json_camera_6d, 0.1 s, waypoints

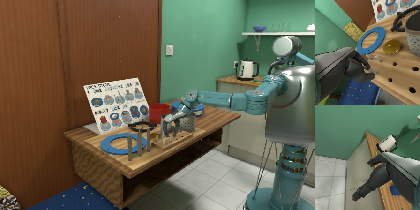R 983 -252 1904, -2 96 29, -18 -29 94, 96, tips 15 -12 123, 21 106 124, 4 106 125. L 67 149 1136, -2 96 28, 98 -4 21, 10, tips 15 -29 125, 15 -64 126, 6 -43 75. Base. Camera 538, 2 -96 -29
{"right": {"position": [0.983, -0.252, 1.904], "rotation": [-0.983, 0.036, -0.182, -0.184, -0.288, 0.940], "gripper": 0.096, "thumb": [0.015, -0.012, 0.123], "index": [0.021, 0.106, 0.124], "middle": [0.004, 0.106, 0.125]}, "left": {"position": [0.067, 0.149, 1.136], "rotation": [-0.213, -0.278, 0.937, 0.977, -0.043, 0.209], "gripper": 0.010, "thumb": [0.015, -0.029, 0.125], "index": [0.015, -0.064, 0.126], "middle": [0.006, -0.043, 0.075]}, "base": [0.000, 0.000, 0.000]}

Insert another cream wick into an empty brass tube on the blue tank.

{"right": {"position": [0.983, -0.252, 1.905], "rotation": [-0.983, 0.036, -0.181, -0.184, -0.288, 0.940], "gripper": 0.096, "thumb": [0.015, -0.012, 0.123], "index": [0.021, 0.106, 0.124], "middle": [0.004, 0.106, 0.125]}, "left": {"position": [0.067, 0.157, 1.139], "rotation": [-0.212, -0.287, 0.934, 0.977, -0.044, 0.209], "gripper": 0.000, "thumb": [0.015, -0.038, 0.125], "index": [0.016, -0.055, 0.126], "middle": [0.006, -0.044, 0.073]}, "base": [0.000, -0.001, 0.000]}
